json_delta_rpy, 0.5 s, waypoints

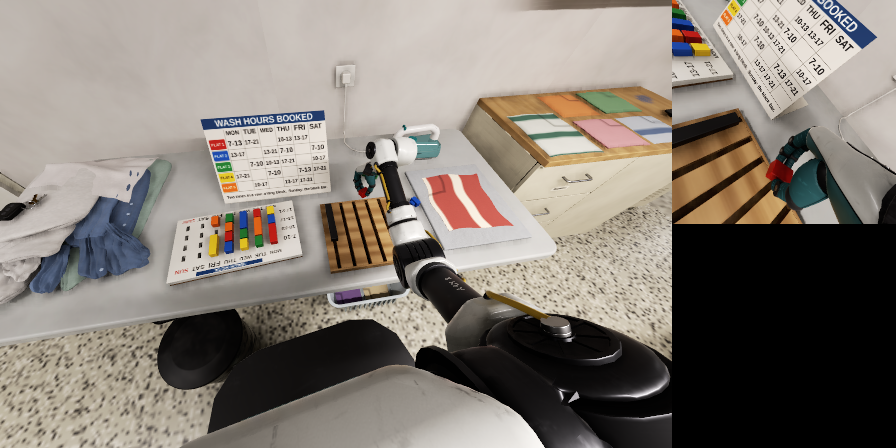R 600 -300 830, -12 2 -99, 93 36 -11, 19, tips 15 31 124, 23 65 125, 6 65 125, -10 42 56, -22 42 51. Base. Head -17 52. Camera 87 -26 1419, 55 -18 -81, -30 -95 1

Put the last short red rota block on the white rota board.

{"arm": {"position": {"x": 26.9, "y": 89.5, "z": -2.5}, "rotation": {"roll": 0.5, "pitch": 2.2, "yaw": 25.6}, "grip": 0.05, "thumb": {"thumb_x": 1.2, "thumb_y": 15.6, "thumb_z": -4.9}, "index": {"index_x": -0.9, "index_y": -8.1, "index_z": -2.5}, "middle": {"middle_x": -0.3, "middle_y": -8.1, "middle_z": -2.9}, "ring": {"ring_x": -0.2, "ring_y": 0.2, "ring_z": -0.2}, "little": {"little_x": 0.4, "little_y": 0.0, "little_z": -0.1}}, "head": {"pan": 0.1, "tilt": -0.1}}
